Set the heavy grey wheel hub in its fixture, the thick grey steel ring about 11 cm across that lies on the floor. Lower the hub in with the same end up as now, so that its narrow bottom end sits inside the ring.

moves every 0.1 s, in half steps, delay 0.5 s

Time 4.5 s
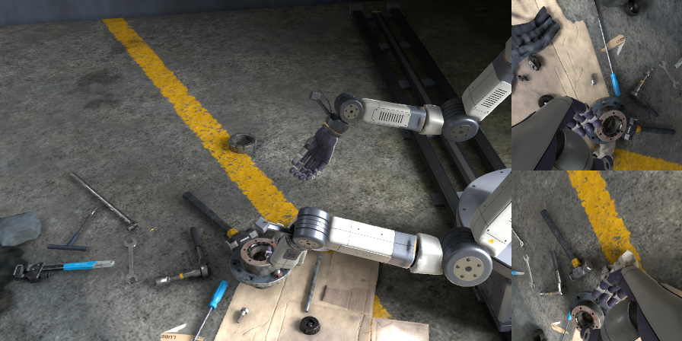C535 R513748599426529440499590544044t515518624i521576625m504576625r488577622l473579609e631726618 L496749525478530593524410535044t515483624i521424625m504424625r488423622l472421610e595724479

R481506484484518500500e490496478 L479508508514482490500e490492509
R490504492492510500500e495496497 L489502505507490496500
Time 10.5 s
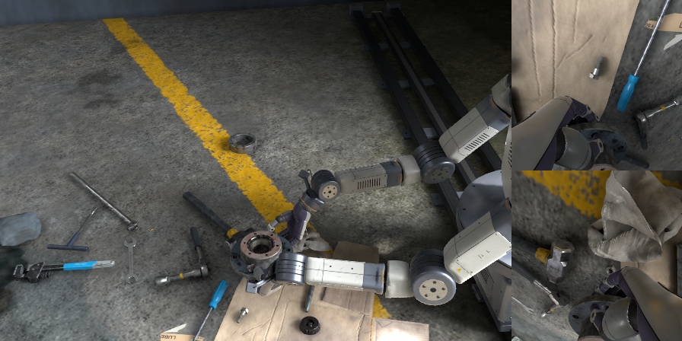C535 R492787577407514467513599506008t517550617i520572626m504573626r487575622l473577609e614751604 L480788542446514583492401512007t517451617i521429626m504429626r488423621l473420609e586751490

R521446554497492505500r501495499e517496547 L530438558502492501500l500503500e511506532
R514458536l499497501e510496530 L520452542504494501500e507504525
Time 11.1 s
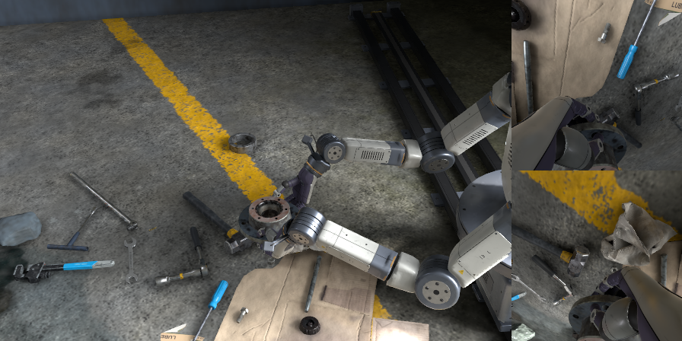C535 R498768592409514461512599506008t517550617i520572626m504572626r487575622l473575609e618752618 L489769557441514579492401511007t517451617i521429626m504429626r488423621l473422609e590754490

Ll499503501
hold
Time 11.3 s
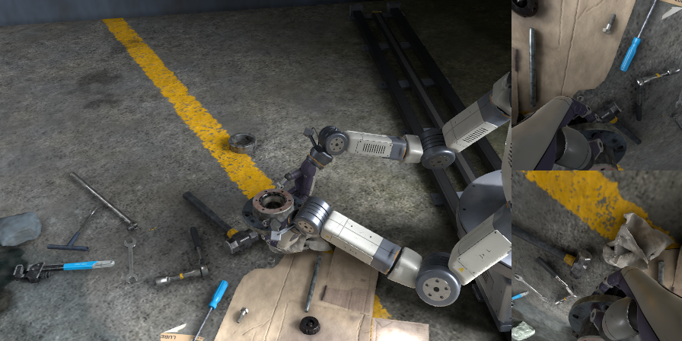C535 R500766597410513459512599506008t517550617i520572626m504572626r488575622l473575609e620752622 L491766561439514578492401511007t517451617i521429626m504428626r488423621l473422609e591755493

R499474496498500501500 B501497500
Rr500495499 B502492501
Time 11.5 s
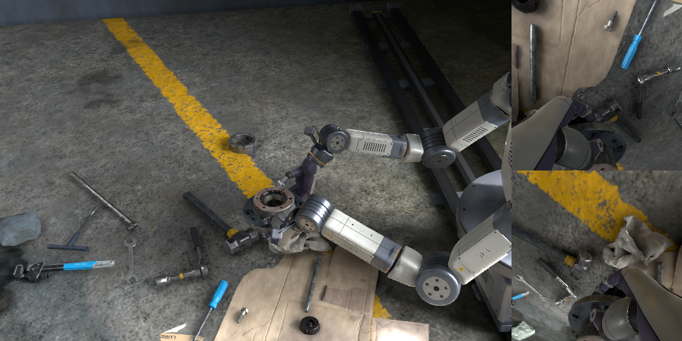C535 R500766597410513459512599506008t517550617i520572626m504572626r488575622l473575609e620752622 L492766562439513578492401511007t517451617i521429626m504428626r488422621l473423609e591754493

L499472504l500502500 B504486503
B506481504
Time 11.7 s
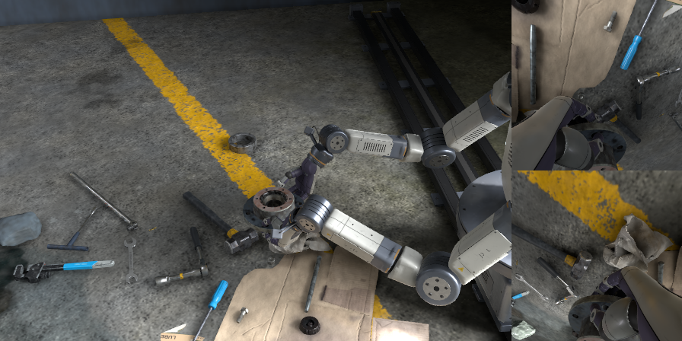C535 R500766597410513459511599506008t517550617i520572626m504572626r488575622l473575609e620752622 L492766562438514578492401511007t517451617i521429626m504428626r488422621l473423609e591755493

R497476497 B507476505
B508470506
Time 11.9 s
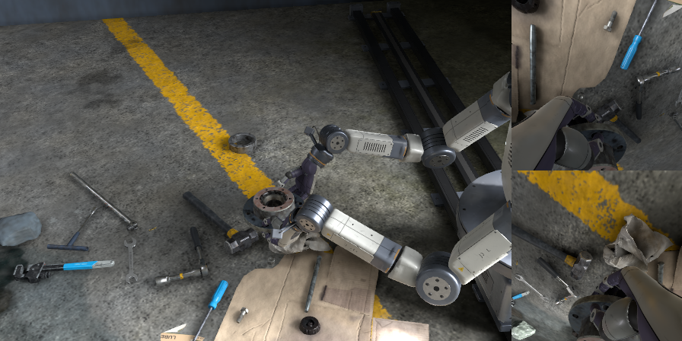C535 R500766597410513459512599506008t517550617i520572626m504572626r488575622l473575609e620752622 L492766562438514578492401511007t517451617i521429626m504428626r488422621l473423609e591755493

Ll499503500 B510464507
B511459508
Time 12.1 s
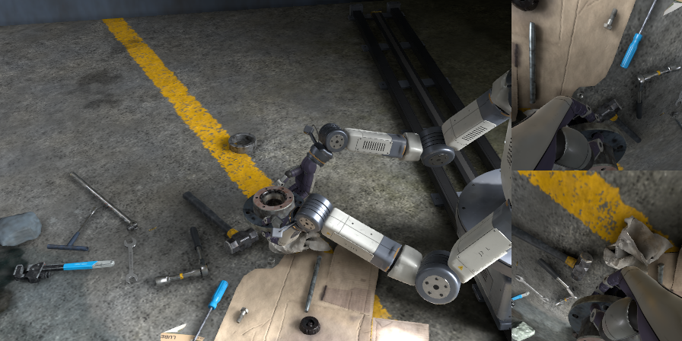C535 R500766599410514458512599507008t517550617i520572626m504572626r488575622l473575609e620751624 L492766563438513578492401511007t517451617i521429626m504428626r488423621l473423609e591755494

B512455509
Ll500503500 B513450510
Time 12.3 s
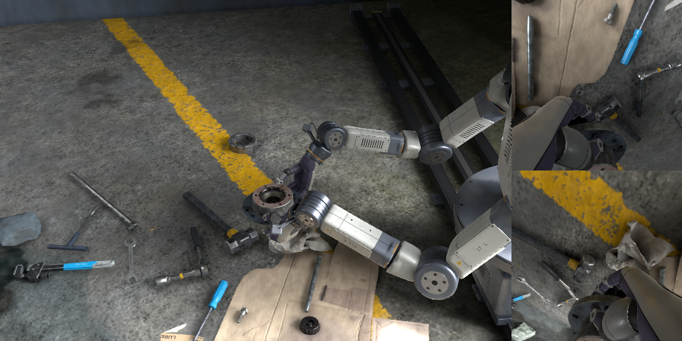C535 R499766602410514458512599507008t517550617i520572626m504572626r488575622l473575609e619751627 L491766567438514577492401511007t517451617i521429626m504428626r488423621l473423609e591755498

B513446511
Ll500504500 B514441512
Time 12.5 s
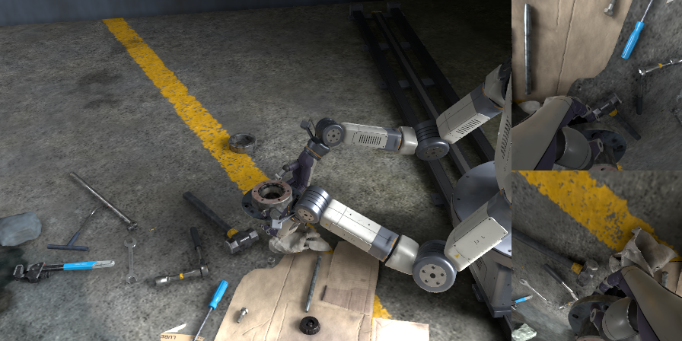C535 R498766607411514457512599507008t517550617i520572626m504572626r488575622l473575609e618751633 L491766572437514576492401511007t517451617i521429626m504428626r488422621l473423609e591755503

B514439513
B514435513
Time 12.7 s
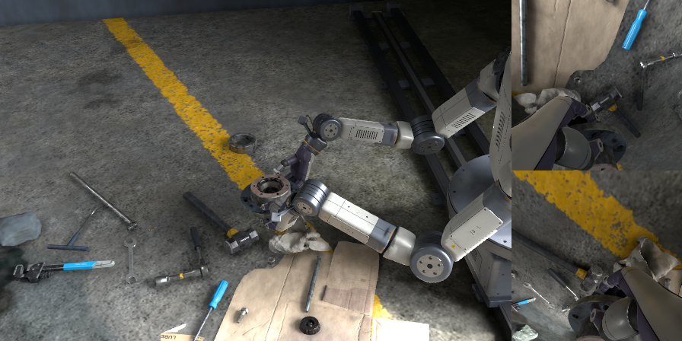C535 R497766614411514456512599507008t517550617i520572626m504572626r488575622l473575609e617751641 L490766579436514576492401511007t517451617i521429626m504428626r488422621l473423609e591755511

B515432513
B515429514
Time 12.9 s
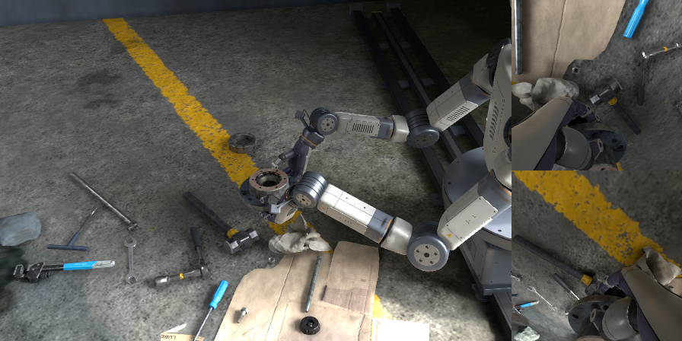C535 R496766623412514455512599507008t517550617i520572626m504572626r488575622l473575609e615751651 L489766587435514575491401511007t517451617i521429626m504428626r488422621l473423609e591755520

B514427515
B513426515
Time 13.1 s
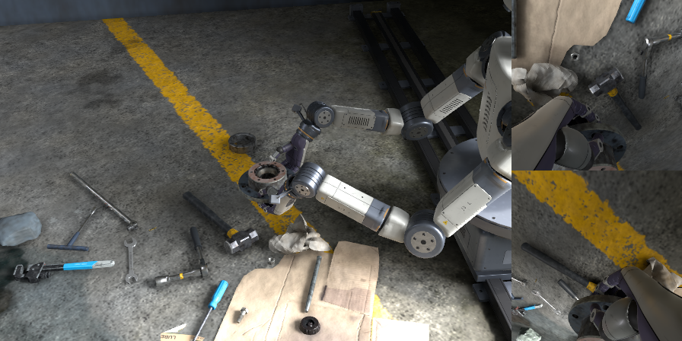C535 R495766633413514453511599507008t518550617i520572626m504572626r488575622l473575609e613751662 L488766597434514574491401511007t517451617i521429626m504428626r488423621l473424609e592755532

B513425515
B512424515
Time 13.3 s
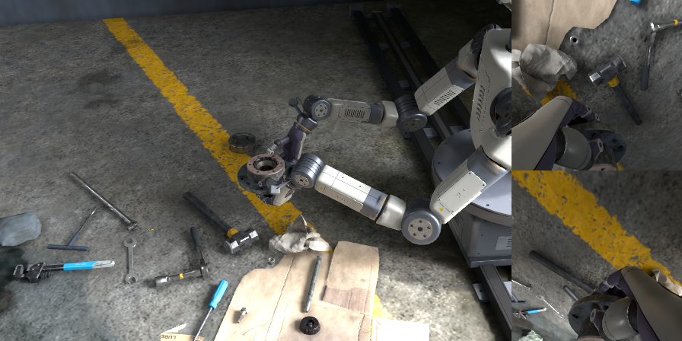C535 R493766643414514451511599508008t517550617i520572626m504572626r488575622l473575609e611751675 L488766607432514572491401510007t517451617i521429626m504428626r488423621l473424609e592755544

B511423515
B511425515
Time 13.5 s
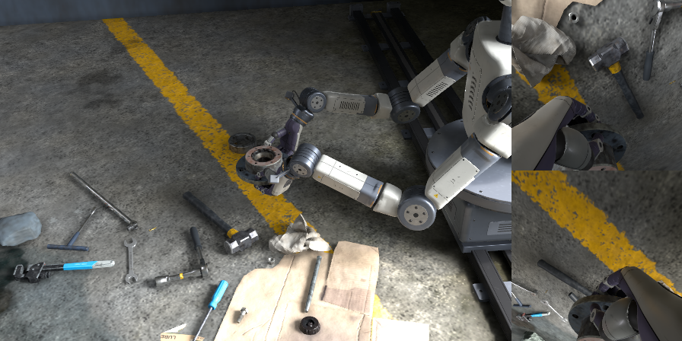C535 R491766655415514450511599508008t517550617i520572626m504572626r488575622l473575609e608751689 L487766619431514571491401510007t517451617i521429626m504428626r488423621l473424609e592755558

B510424515
B508426514
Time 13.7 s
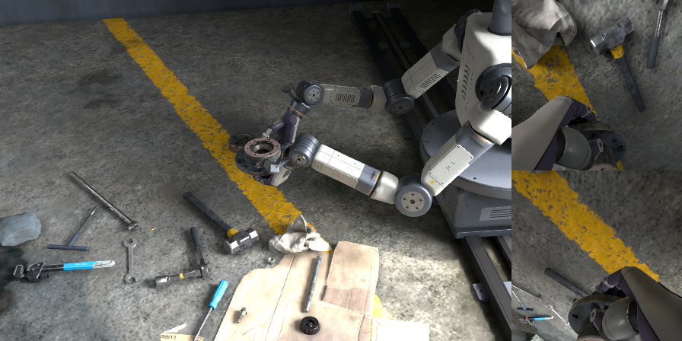C535 R490766667416514448511599508008t517550617i520572626m504572626r488575622l473575609e606751703 L486766631429514569491401510007t517451617i521429626m504428626r488423621l473424609e593755572

B507428514
B507430514
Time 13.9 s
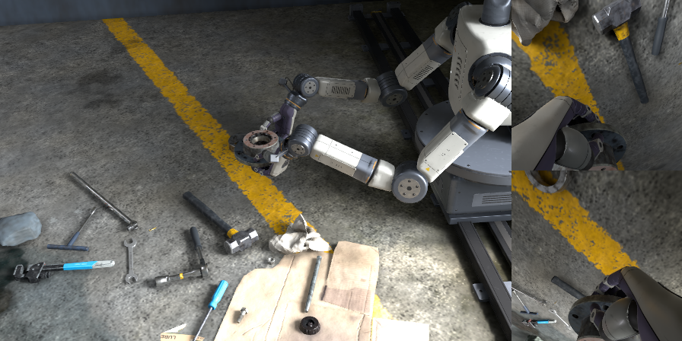C535 R489766679417514446511599508008t518550617i520572626m504572626r488575622l473575609e604751718 L486766643428514568490401510007t517451617i521429626m504428626r488422621l473424609e594755586

B506434513
B505436512
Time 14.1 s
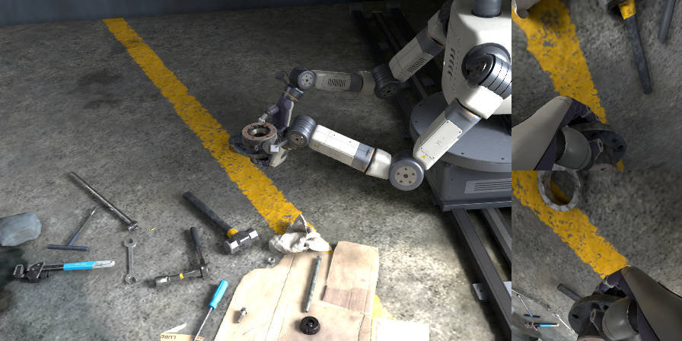C535 R487766691418514444511599509008t518550617i520572626m504572626r488575622l473575609e601751733 L485766655426514566490401510007t517451617i521429626m504428626r488423621l473424609e594755601

B504439512
B503443511
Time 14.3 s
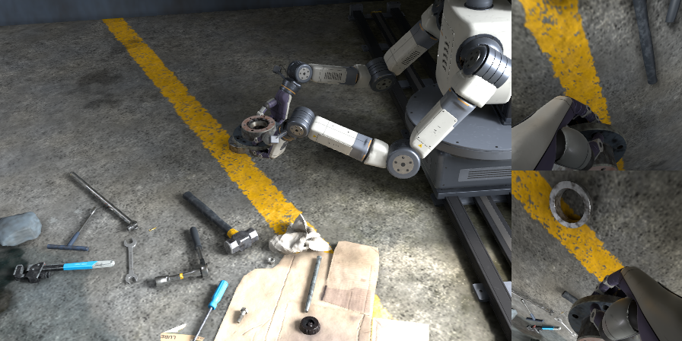C535 R486766703419514442510599509008t518550617i520572626m504572626r488575622l473575609e599751747 L484766667425514565490401509007t517451617i521429626m504428626r488423621l473424609e595755615

B502448510
B502452509
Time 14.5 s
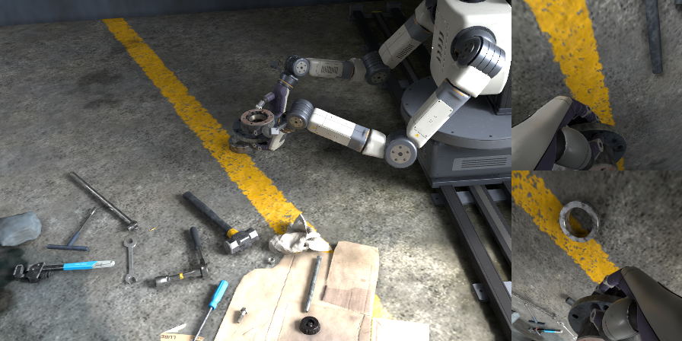C535 R485766714421514441510599509008t518550617i520572626m504572626r488575622l473575609e597751761 L484766678424514563490401509007t517451617i521429626m504428626r488423621l473424609e595755628

B501457509
B501462508
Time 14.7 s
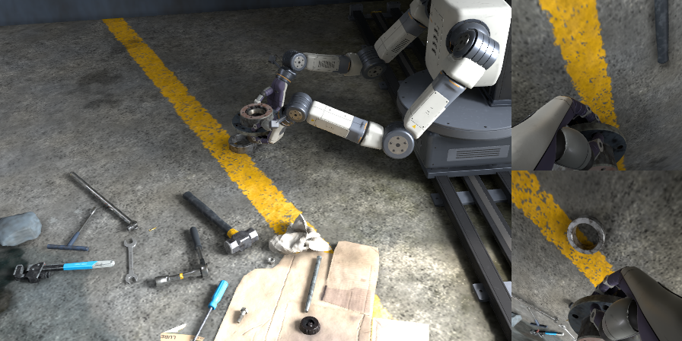C535 R484766724422514439510599509008t518550617i520572626m504572626r488575622l473575609e595751773 L483766688422514562490401509007t517451617i521429626m504428626r488423621l473424609e596755641

B501467507
B500473505
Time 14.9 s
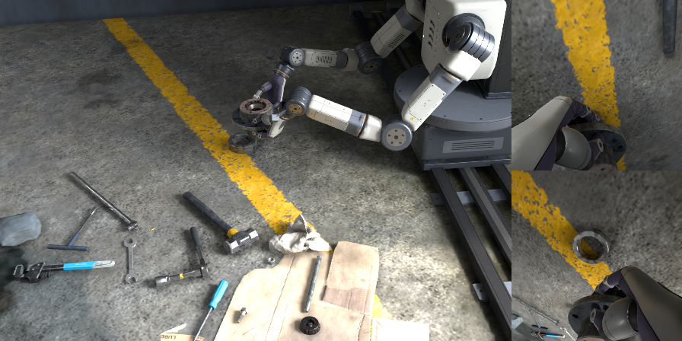C535 R483766733423514438510599509008t518550617i520572626m504572626r488575622l473575609e593751784 L483766697421514560490401509007t517451617i521429626m504428626r488423621l473424609e596755652

B500479504
B500484503
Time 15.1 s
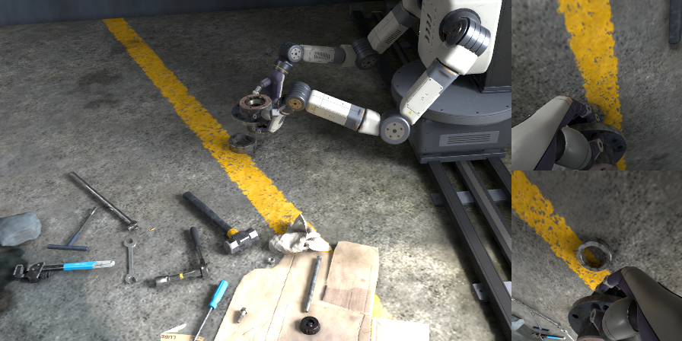C535 R482766741423514437510599509008t518550617i520572626m504572626r488575622l473575609e592751793 L483766704421514559489401509007t517451617i521429626m504428626r488423621l473424609e596755661

B500490502
hold
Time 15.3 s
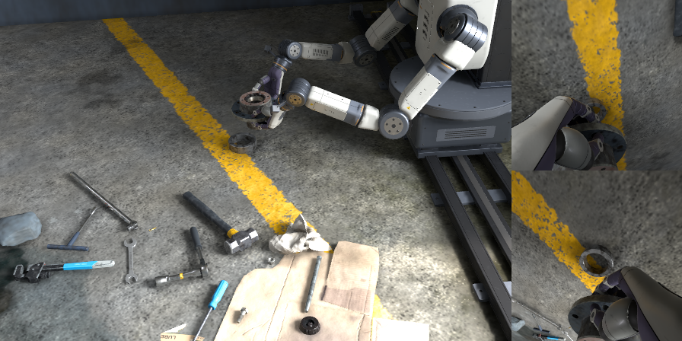C535 R482766746424514436510599510008t518550617i520572626m504572626r488575622l473575609e591751801 L483766710420514558489401509007t517451617i521429626m504428626r488423621l473424609e597755669

hold
hold
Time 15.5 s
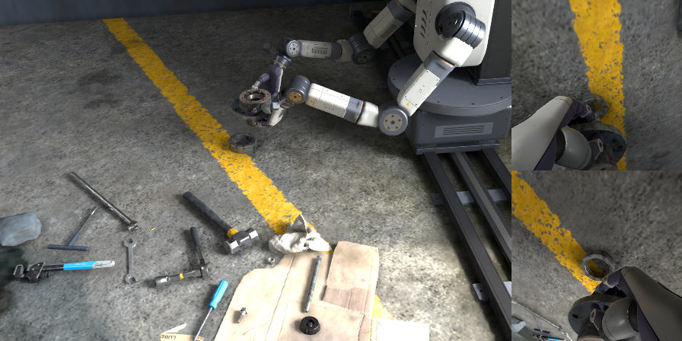C535 R482766750425514436510599510008t518550617i520572626m504572626r488575622l473575609e590751806 L483766714420514558489401509007t517451617i521429626m504428626r488422621l473424609e597755674

hold
hold
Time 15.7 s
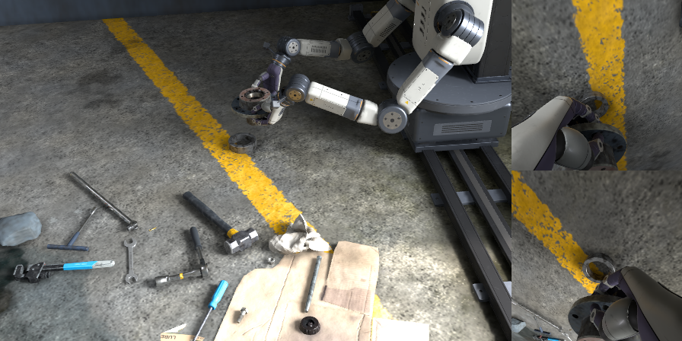C535 R481766753425514435510599510008t518550617i520572626m504572626r488575622l473575609e590751810 L483766716419514558489401508007t517451617i521429626m504428626r488423621l473424609e597755677

R484484500496500498500 L482482506504500500500
R468494503496500496500 L466492511504500496500
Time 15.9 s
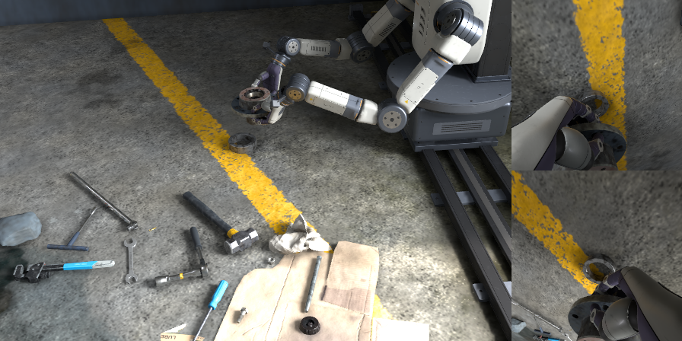C535 R481766753425514435510599510008t518550617i520572626m504572626r488575622l473575609e589751811 L483766717419514557489401508007t517451617i521429626m504428626r488422621l473424609e597755678

R452508507498502494500 L450504515504498494500
R446518509498502492500 L444514517504498492500
R448526507498500490500 L446524515504498492500
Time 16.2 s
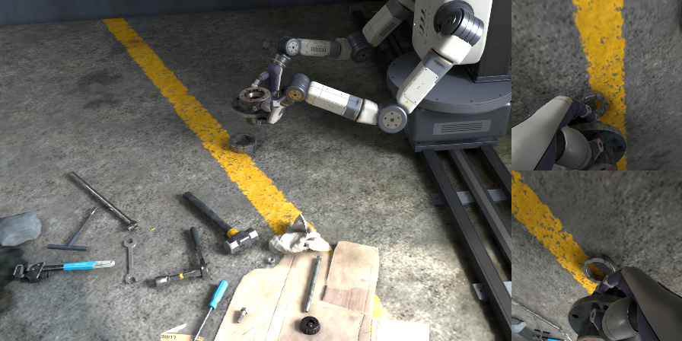C535 R481766753425514435510599510008t518550617i520572626m504572626r488575622l473575609e589751810 L483766717419514558489401508007t517451617i521429626m504428626r488423621l473424609e597755678

R454532505498500490500 L454528513504500492500
R466528501498500492500 L466524511502500492500
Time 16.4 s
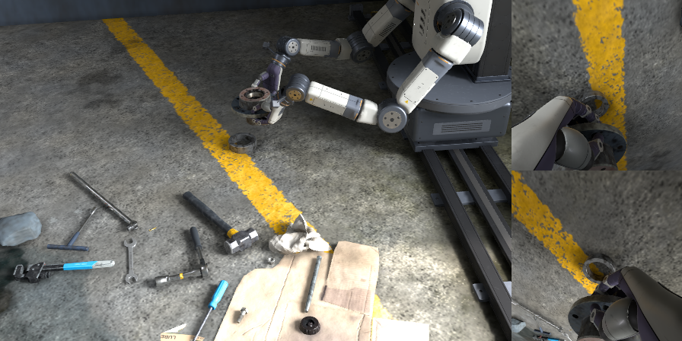C535 R480766753425514435510599509008t517549617i520572626m504572626r488575622l473575609e589751810 L482767717420514558489401508007t517451617i521429626m504428626r488423621l473424609e597754678

R478518498496502494500 L476514510502500494500
R488498496 L486494506
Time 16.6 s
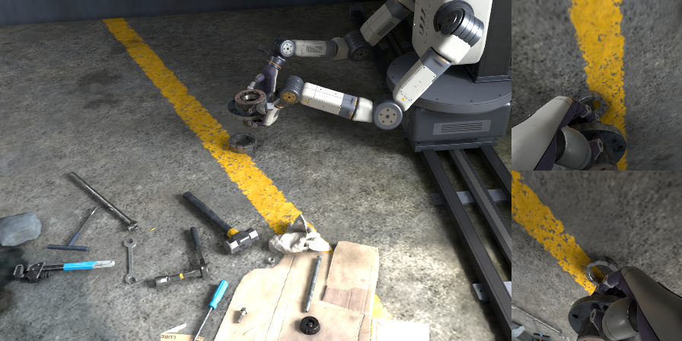C535 R476770754425516435512599510008t518550617i520572626m504572626r488575622l473575609e586749808 L478770718420516558486401508007t517451617i521429626m504428626r488422621l473424609e593751681

R494482494498500498500 L492478504
R496472494498500500500
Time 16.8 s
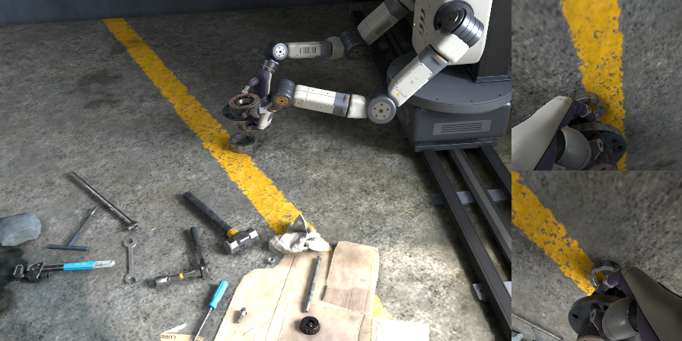C535 R471775755426518435516598510008t518549617i520572626m504572626r488575622l473575609e581745806 L472775719420518558483402507007t517451617i521429626m504428626r488422621l473424609e588747683

L496468506
Rr500495499
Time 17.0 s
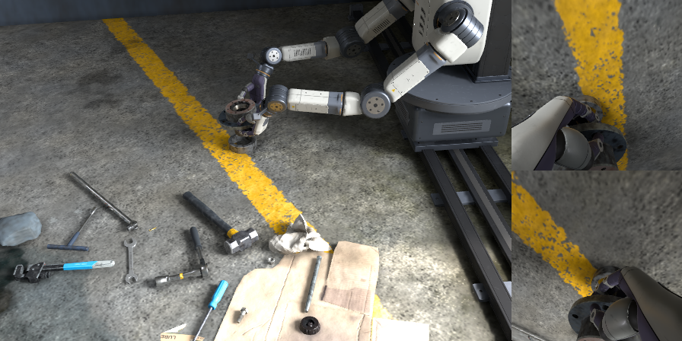C535 R467781756427521435519598510008t518549617i520572626m504572626r488575622l473575609e578742802 L469781720421521558480402507007t517451617i522429626m504428626r488422621l473424609e584743685

R498478496 L496478506
R496490496 L494488506e488488496
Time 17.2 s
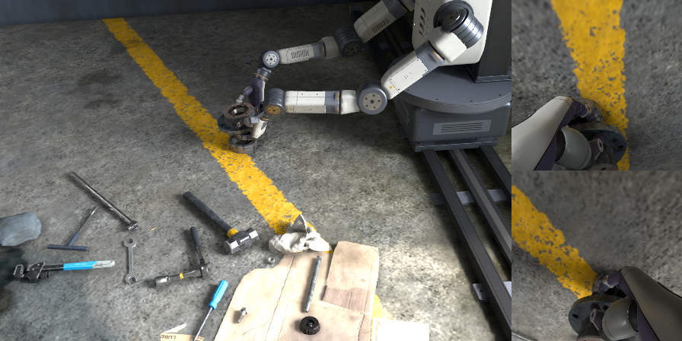C535 R466784756427522435521597510008t518550617i520572626m504572626r488575622l473575609e577740801 L468784720422522558478403508007t517451617i522428626m504428626r488422621l473424609e582740686

R496498496 L494496506504498500500e486484494
R496496494 L494494504e486486498
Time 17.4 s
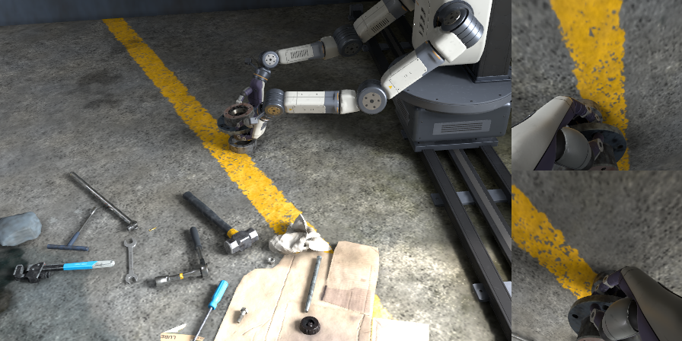C535 R466784756427522435521597510008t518550617i520572626m504572626r488575622l473575609e576740801 L468784720422522558478403508007t517451617i522429626m504428626r488422621l473424609e582740686

R494486494 L492484504e486486502
R490480494 L488476504e484482502
